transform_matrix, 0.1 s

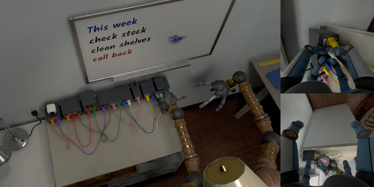R 743 -404 95, 9 49 -86, -59 73 35, 195, tips 0 -110 179, 109 0 179, 0 109 179, -109 0 179. L 871 -120 61, 83 0 -56, -32 -81 -49, 23, tips 0 22 176, 18 2 175, -1 -21 176, -29 -4 179. Base. Camera 67 357 1755, 44 -17 -88, -29 -96 4
right matrix: -0.804 -0.588 0.089 0.743 -0.477 0.727 0.494 -0.404 -0.355 0.355 -0.865 0.095; gripper: 0.195; thumb: 0.000 -0.110 0.179; index: 0.109 0.000 0.179; middle: 0.000 0.109 0.179; ring: -0.109 0.000 0.179
left matrix: 0.454 -0.322 0.831 0.871 -0.584 -0.812 0.005 -0.120 0.673 -0.487 -0.557 0.061; gripper: 0.023; thumb: 0.000 0.022 0.176; index: 0.018 0.002 0.175; middle: -0.001 -0.021 0.176; ring: -0.029 -0.004 0.179
base: 0.000 0.000 0.000

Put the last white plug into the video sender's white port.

right matrix: -0.804 -0.588 0.089 0.744 -0.477 0.727 0.494 -0.405 -0.355 0.355 -0.865 0.094
left matrix: 0.454 -0.317 0.833 0.874 -0.580 -0.814 0.006 -0.123 0.676 -0.486 -0.553 0.061; gripper: 0.047; thumb: 0.000 0.036 0.181; index: 0.034 -0.001 0.181; middle: 0.000 -0.032 0.180; ring: -0.030 0.002 0.179
base: 0.000 0.000 -0.001
